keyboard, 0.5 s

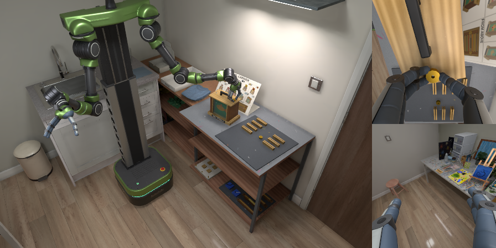R -651 832 985, 3 50 -86, -100 0 -3, 126, tips 0 -75 146, 12 74 147, -12 74 147. L 326 1122 1679, -2 100 -1, 89 2 46, 16, tips 0 17 145, 12 -16 146, -12 -16 146. Base. Camera 1331, -2 63 78, 100 4 0

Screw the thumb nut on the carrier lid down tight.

L> s1 e12 l1 x15 index 0 0 1
